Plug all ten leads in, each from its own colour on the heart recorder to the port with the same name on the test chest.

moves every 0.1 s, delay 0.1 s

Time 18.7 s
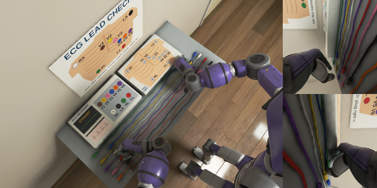C574 R560760377547561564422495562006t513532624i515562625m506544574r490540566e628703342 L472749246443557441576508435005t515468624i515439625m506457574r490459566e498691193

R500501494504512499500t503499501
R500501496502507499500
Rt504498501
hold
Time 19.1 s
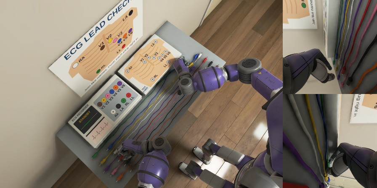C574 R560760375557557559432493572004t513533624i515562625m506544574r490540566e620707339 L472749246443557441576508435005t515468624i515439625m506457574r490459566e498691193

hold
R500501500
Rt504497501
Rt505497501
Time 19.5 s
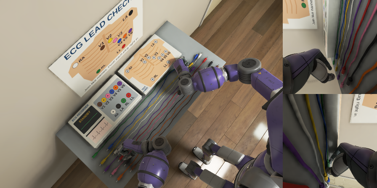C574 R560760375557557559432493573004t514533624i515562625m506544574r490540566e620707339 L472749246443557441576508435005t515468624i515439625m506457574r490459566e498691193

Rt505496501
L500503500
L500508499500501500500
R499502500 L500513499
